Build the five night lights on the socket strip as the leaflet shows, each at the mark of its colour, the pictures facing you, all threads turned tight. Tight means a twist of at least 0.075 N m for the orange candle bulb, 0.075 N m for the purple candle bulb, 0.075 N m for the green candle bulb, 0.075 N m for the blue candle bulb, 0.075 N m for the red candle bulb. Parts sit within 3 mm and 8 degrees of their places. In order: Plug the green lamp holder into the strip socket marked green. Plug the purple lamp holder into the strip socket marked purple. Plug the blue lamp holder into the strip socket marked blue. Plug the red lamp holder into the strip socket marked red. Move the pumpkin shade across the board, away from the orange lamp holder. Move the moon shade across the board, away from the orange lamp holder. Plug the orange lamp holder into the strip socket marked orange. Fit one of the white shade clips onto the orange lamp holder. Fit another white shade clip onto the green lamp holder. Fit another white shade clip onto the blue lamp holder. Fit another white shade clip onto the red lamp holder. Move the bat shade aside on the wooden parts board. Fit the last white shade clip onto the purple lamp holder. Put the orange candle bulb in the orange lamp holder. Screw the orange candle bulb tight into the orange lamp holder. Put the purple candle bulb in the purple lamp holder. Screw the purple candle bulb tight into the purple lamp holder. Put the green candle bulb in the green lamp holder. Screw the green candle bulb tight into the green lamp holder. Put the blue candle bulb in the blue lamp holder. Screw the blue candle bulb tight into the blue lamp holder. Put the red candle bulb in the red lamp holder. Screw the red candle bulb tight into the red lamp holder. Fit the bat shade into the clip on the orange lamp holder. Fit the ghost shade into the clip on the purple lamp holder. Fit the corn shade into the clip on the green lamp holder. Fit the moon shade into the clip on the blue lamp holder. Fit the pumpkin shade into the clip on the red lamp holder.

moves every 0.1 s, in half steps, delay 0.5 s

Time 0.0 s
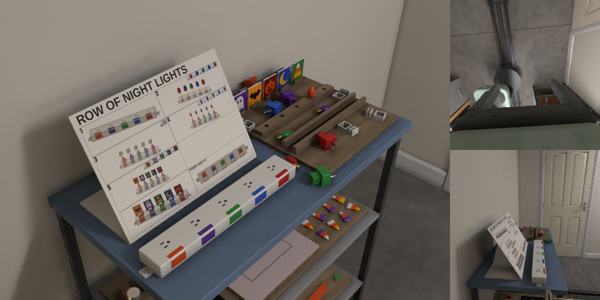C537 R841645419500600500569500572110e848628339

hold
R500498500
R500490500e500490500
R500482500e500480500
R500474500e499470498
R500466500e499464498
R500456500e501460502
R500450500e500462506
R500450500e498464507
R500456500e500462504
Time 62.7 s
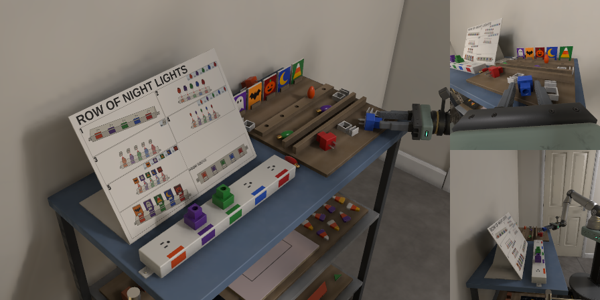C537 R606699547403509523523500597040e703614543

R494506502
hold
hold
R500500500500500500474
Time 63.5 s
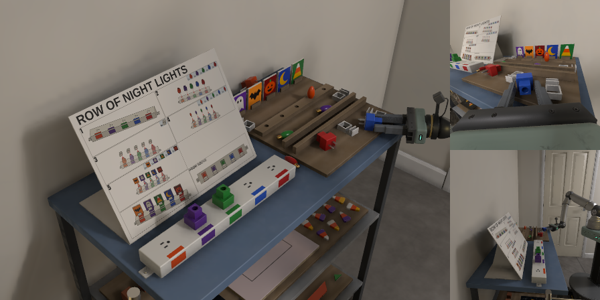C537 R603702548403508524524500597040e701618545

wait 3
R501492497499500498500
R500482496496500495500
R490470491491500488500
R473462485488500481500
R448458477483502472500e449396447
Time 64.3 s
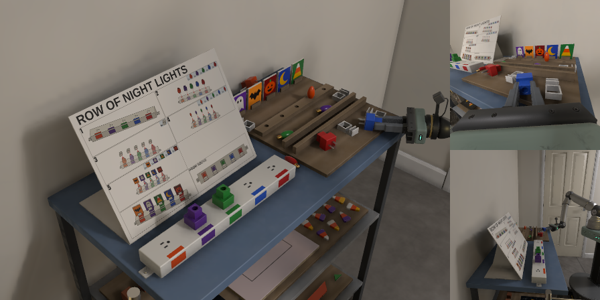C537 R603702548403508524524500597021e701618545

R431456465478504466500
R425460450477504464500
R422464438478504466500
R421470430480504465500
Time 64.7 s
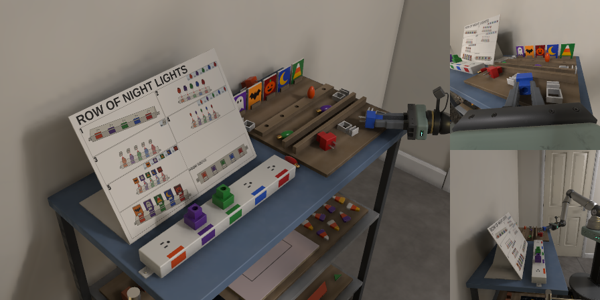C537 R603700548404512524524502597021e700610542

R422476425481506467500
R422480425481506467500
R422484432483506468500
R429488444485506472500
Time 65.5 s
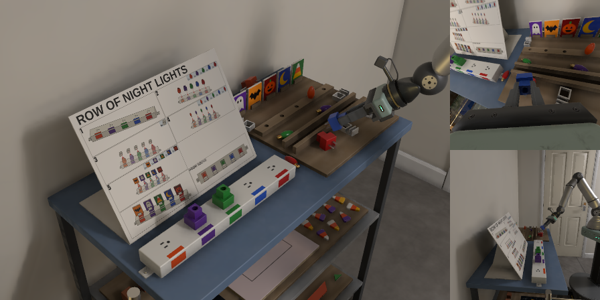C537 R571684523425564517535517592021e667573507

R438496457491506476500e434516446
R426498447489508472500
R415500441487510466500
R411502436486512463500
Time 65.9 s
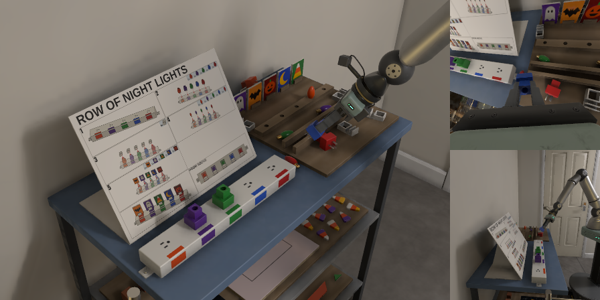C537 R556682512440579512543519588021e652570491

R414506439487512462500
R420510443487512462500
R429516450488512464500
R446518461490510469500
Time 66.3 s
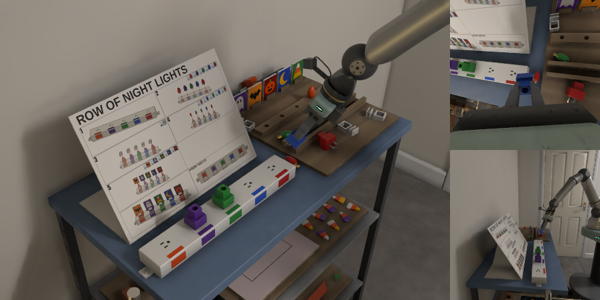C537 R542681502456589508551518584021e637573478

R461518470492508475500
R476514482496506484500
R487512490496504491500
R497504497
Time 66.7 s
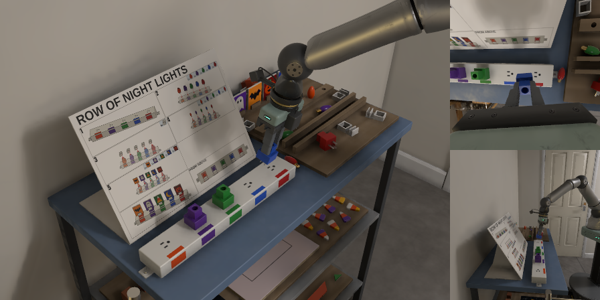C537 R523682489485599501563509577021e615590472

hold
hold
hold
hold
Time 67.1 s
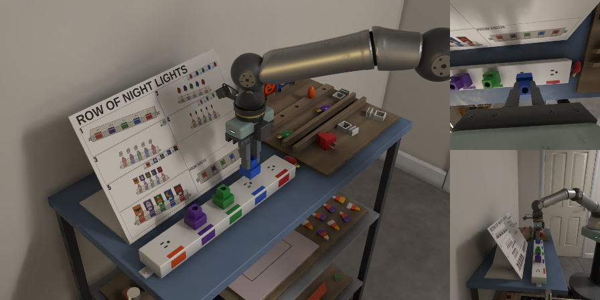C537 R514686482503600496568500573021e600612471

R500504500
R500510500
R502516499
R502520499501498502500
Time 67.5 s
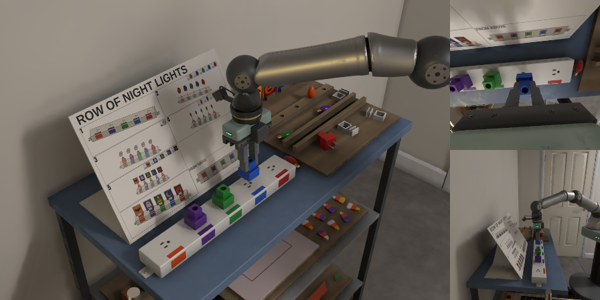C537 R513687481506600495569500572021e599615471

R499516498
R500512500502500499500
hold
hold
R500504500
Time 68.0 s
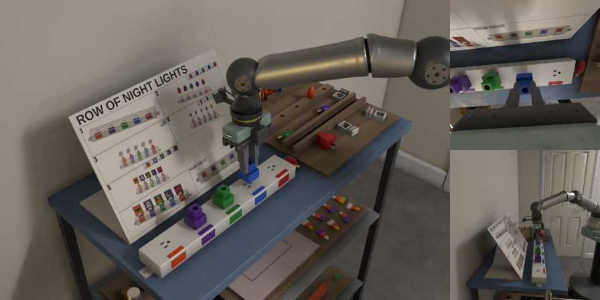C537 R514689481506600495569500572021e598615471

hold
hold
R500506500
R500510500
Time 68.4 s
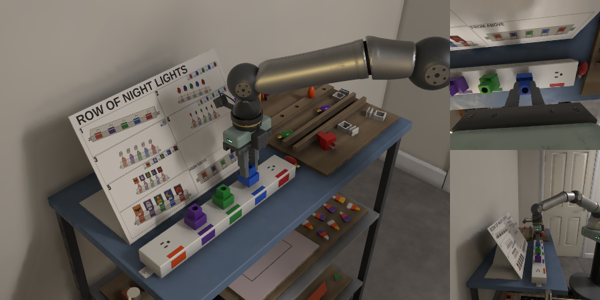C537 R514691481505600496569499573021e598616471

R500516500
R500522500
R500526500
R500528500
R500530500
R500530500
hold
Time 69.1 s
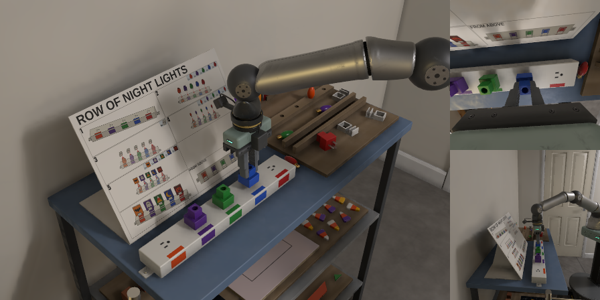C537 R514692481505600496569499573021e598616471

hold
hold
R498502501500500500500
hold
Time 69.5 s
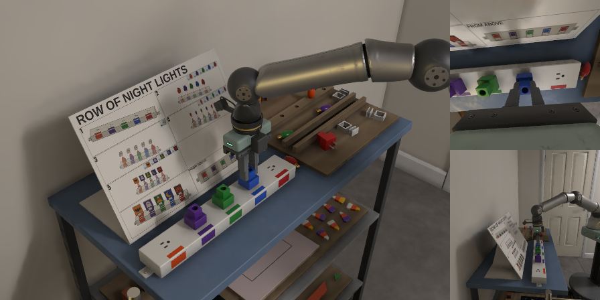C537 R514693481505600496569500572021e598617471

hold
hold
R500500500500500500500
hold
hold
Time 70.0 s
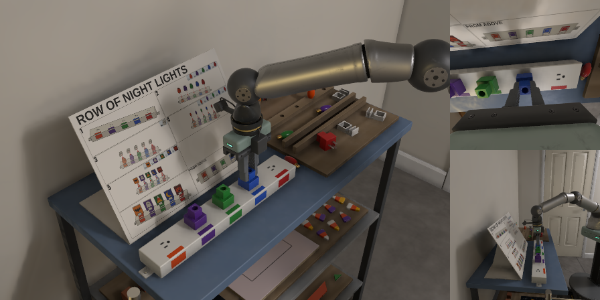C537 R513694481505600495569500572021e598617471

hold
R500500500500500500517
hold
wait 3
R500504500
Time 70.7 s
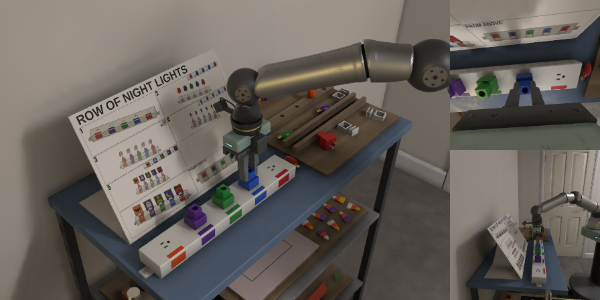C537 R513694481505600495569500572021e598617471

R500502500
R501484502
R504464505
R514452514495502498500
R525452525491504493503
R540462542485506489500
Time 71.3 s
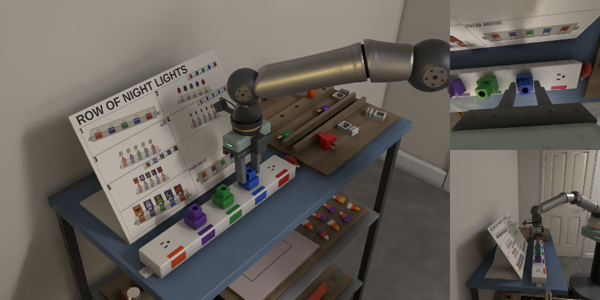C537 R513694481505600495569500572038e598617471

R556476556482508488500
R569488568480510486500
R577500571479510485505
R578508575481508484500
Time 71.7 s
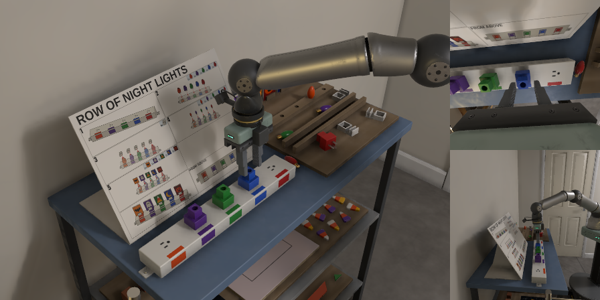C537 R515688483506600494569500572038e599614472

R578512575481508484500
R576514575481508484500
R576516575483508483504
R579522570483508483500
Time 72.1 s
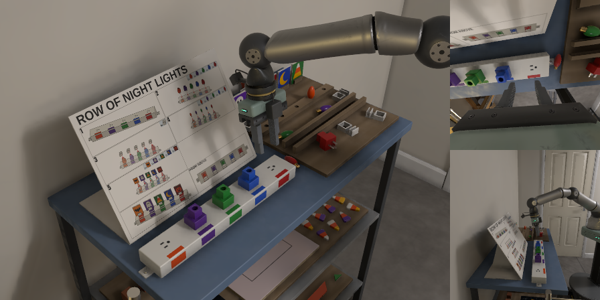C537 R527682494514597481574503568041e604609482

R577526565481508484500
R566528554483508485500
R552528540486506486500
R535524525489504489500
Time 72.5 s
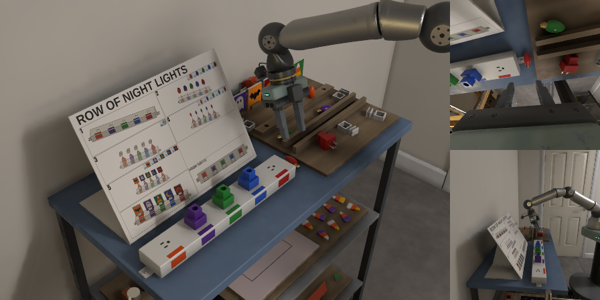C537 R544684511523591465578504562046e610608495

R522520513493502494503
R510510505
R503504501499500498500
hold
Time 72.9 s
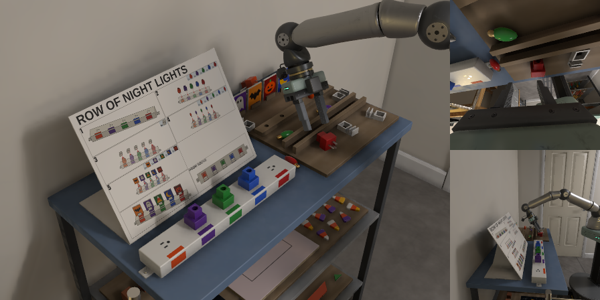C537 R560690525531582452582502557050e614613507

hold
hold
R501506497
R502514495
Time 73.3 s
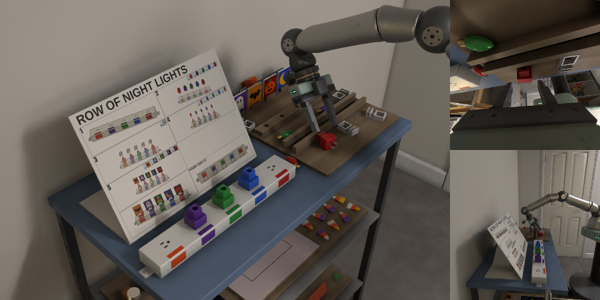C537 R566693529534577447584501555053e615617511

R505522492
R506530489500498500500
R505532490
R503528492
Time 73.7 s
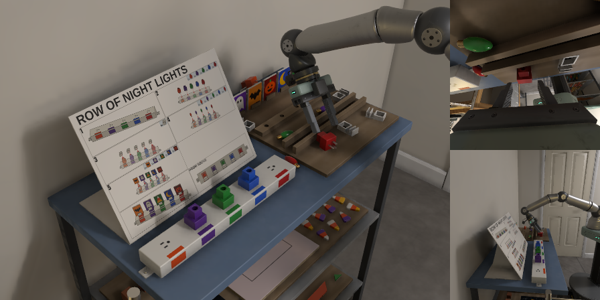C537 R566694529535577447584500555053e615617511

R504518494
R503508497
hold
R500500500
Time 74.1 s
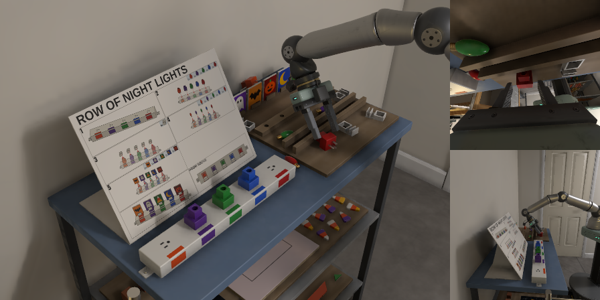C537 R567698527535577447583500555053e614617511

R500500500500500500475
hold
hold
hold
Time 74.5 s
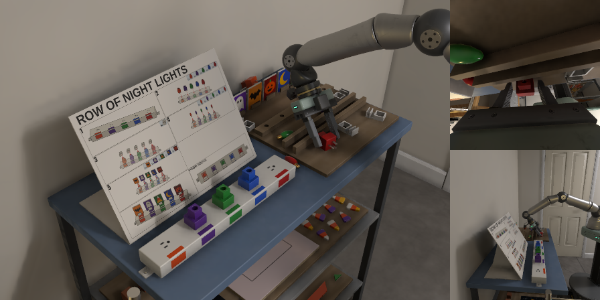C537 R568703526535577447583500556053e614618511

hold
R500500500500500500492
hold
hold
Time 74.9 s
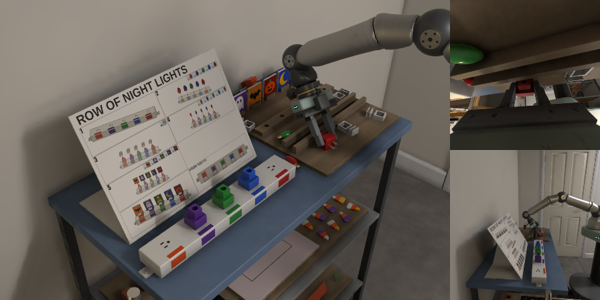C537 R567703526535577447583500556035e614618511

R500494500
R502486499500498504500
R502474499494492513500
R502466499492486523500
R499464503490480534500
R496464506486474542500
R494470511487470548500
R492474514488468552500
R492478514491468553500
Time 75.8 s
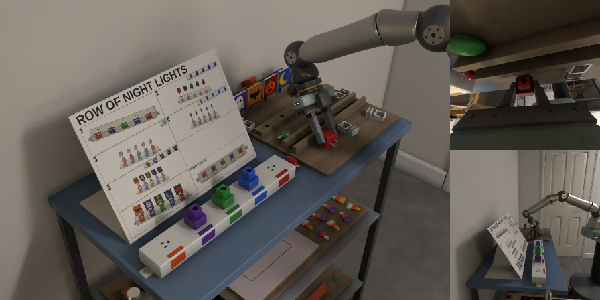C537 R568700525533578446581505558035e616615511

R491482516492468552500
R489486517495468553500
R490488519497468553500
R490490519501470553500
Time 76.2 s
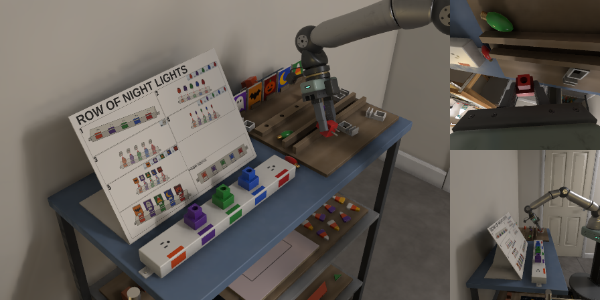C537 R567692527519581444563534570035e623606514

R490492519504470554500
R490494519506468554500
R490496519510470552500
R489500517512470553500
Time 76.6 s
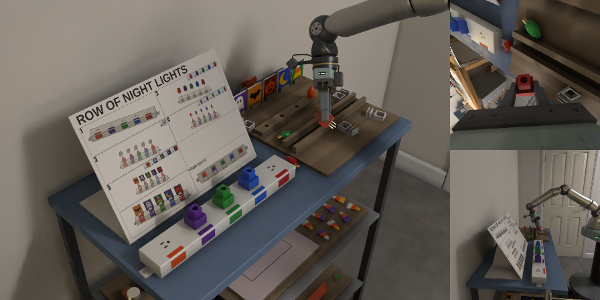C537 R565688530500581442525557579035e633602519

R491502516515470554500
R491506516517472554500
R491508516518474551500
R492512514517478545500
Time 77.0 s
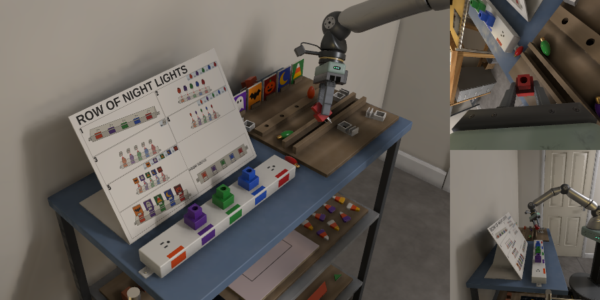C537 R563686534484579441487557581035e642600524

R495516510516482537500
R496514506513486527500
R497512503509492518500
hold
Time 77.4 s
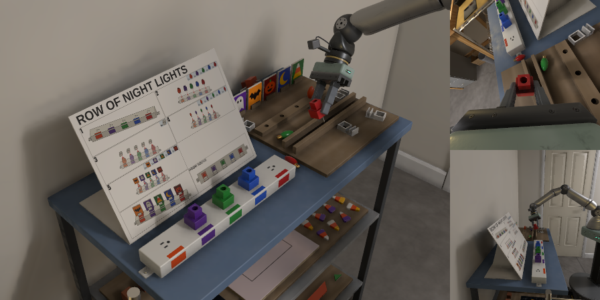C537 R561687538463574443444532577035e651601530

hold
R500500500500500500500
hold
hold
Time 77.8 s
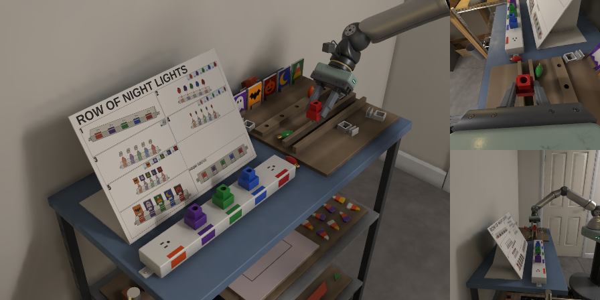C537 R559690540451568445428504570035e658606536

R500506500
R501512502498500501500
R501518502
R501524502499498503500
R500526500499498503500
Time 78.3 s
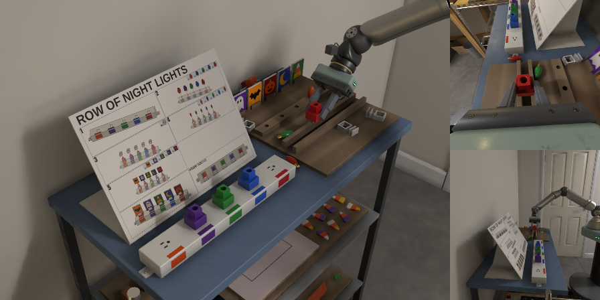C537 R559691540449567446427500569035e659606537

R501522502
R501514502
R500508500498500501500
R499504498
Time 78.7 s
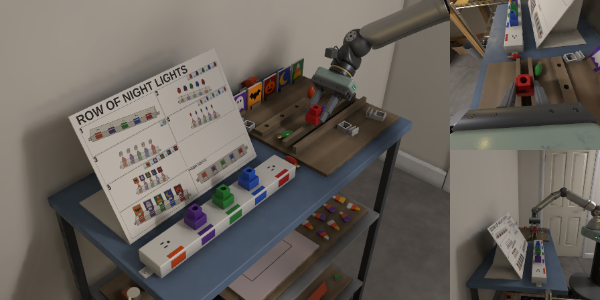C537 R559694541449566445427501569035e659608538

hold
hold
R500502500500500500510
R500502500500500500509
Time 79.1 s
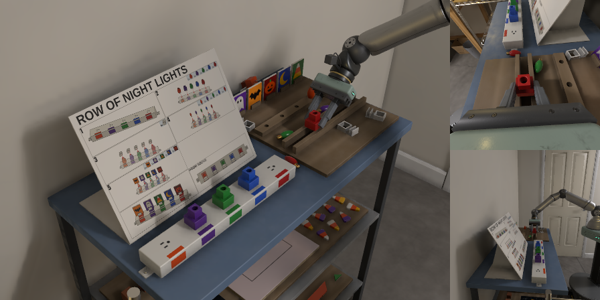C537 R559698541449566445427500568035e659612540

hold
hold
R503496501
R503490503
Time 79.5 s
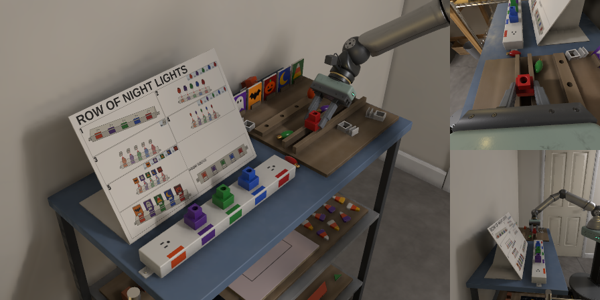C537 R559698541448565444427500568037e659613540

R507480506
R511468511
R511460513505500496500
R511456513509500490500
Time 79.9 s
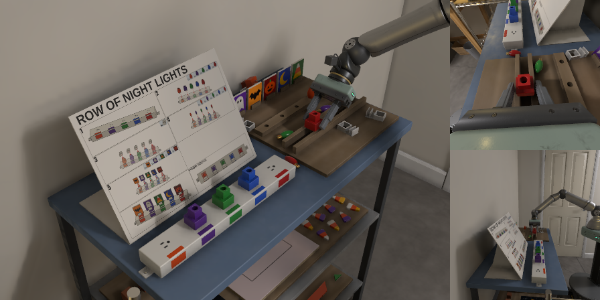C537 R559698541448565444427500568044e659613540

R507458506517500483497
R500466500528500474500
R495478493535500467500
R493488492535500467500
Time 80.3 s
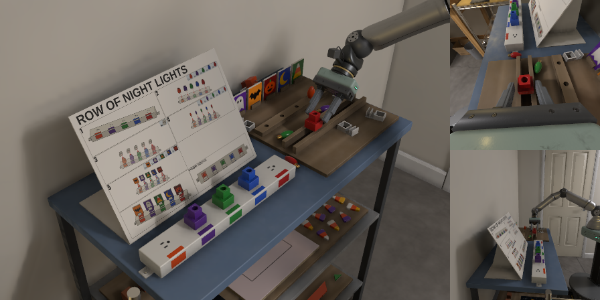C537 R561694542448565444427500568044e661610539

R493494494530500473497
R493498494521500481500
R497500497513500489500
hold
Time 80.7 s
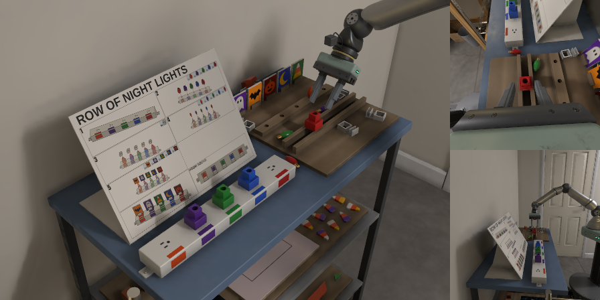C537 R562685544460581457427500568041e657598531

hold
hold
hold
hold
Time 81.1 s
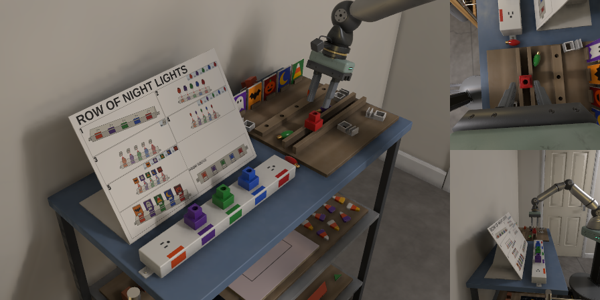C537 R561683542475593474427500569038e647590519

R498508501
R497518499500498500500
R497528497500496500500
R496532495500496500500
R496532495499496498500
R496530495
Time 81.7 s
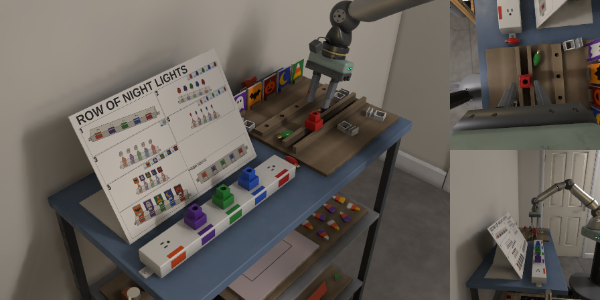C537 R561683542476594475427500569038e646589517

R497520497
R497510499
hold
hold
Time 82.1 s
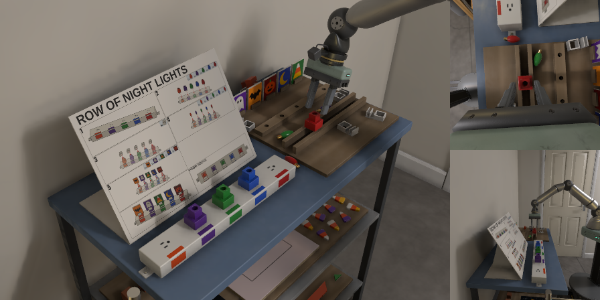C537 R560689542477594474426500567038e644592519

R500500500500500500476
hold
hold
hold
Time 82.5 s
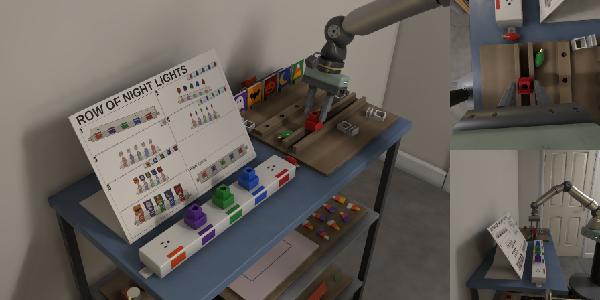C537 R559693541478594474425501566038e642594520

R502500499500500500492
hold
R500500500
hold
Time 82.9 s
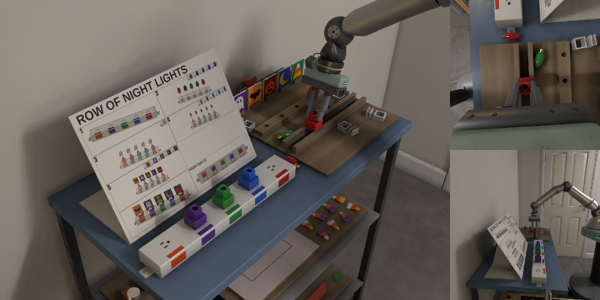C537 R559694541478594474425501566021e642595520

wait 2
R500492500
R499482498500498500500
R495470493501492502500
R491462488503482501500
R484458476506470498500
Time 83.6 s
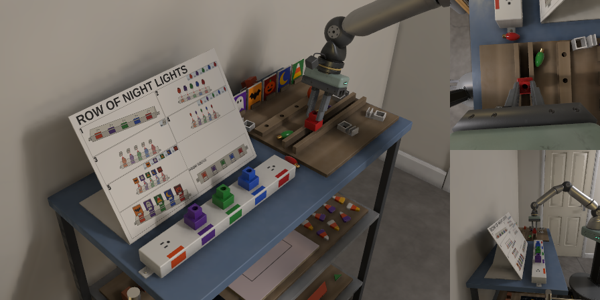C537 R559694541478594474425501566021e642595520

R474460461507456497500
R461470444509444496500
R454480436507438497500
R448490426506434498500
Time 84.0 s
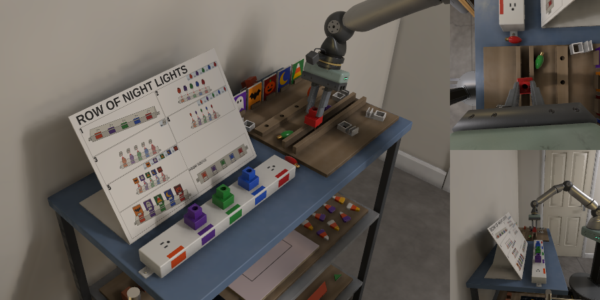C537 R559689540479594473422500563021e643593519

R447494424506434498500
R446498422501432497500
R447502424499432496500
R448510426496434495500
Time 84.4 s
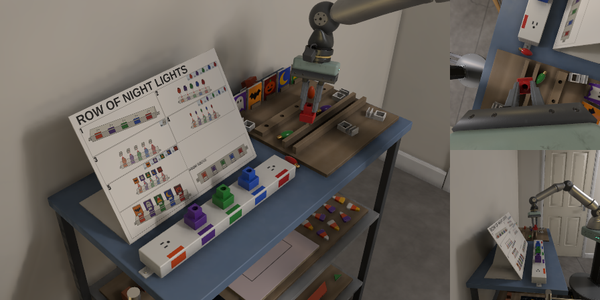C537 R552681530490596473405499530021e638593515

R452514431494436496500
R461520444492444497500
R471522460493454498500
R484522474495468498500
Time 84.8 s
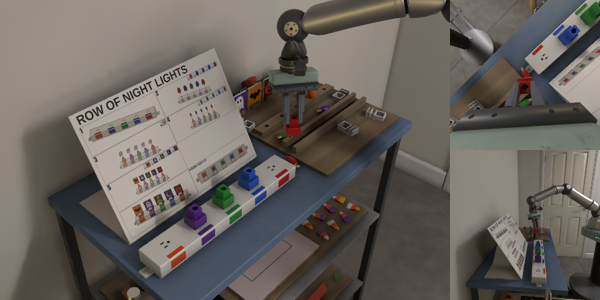C537 R540680513506596474402501479021e624601510

R492516484497480499500
R495510493
hold
hold
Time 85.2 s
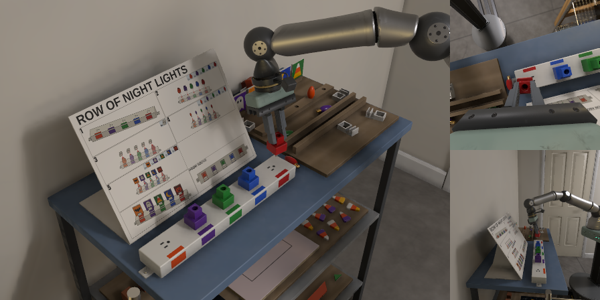C537 R531683500521595476422501437021e609616501

hold
hold
R500504500
R500508500497498499500
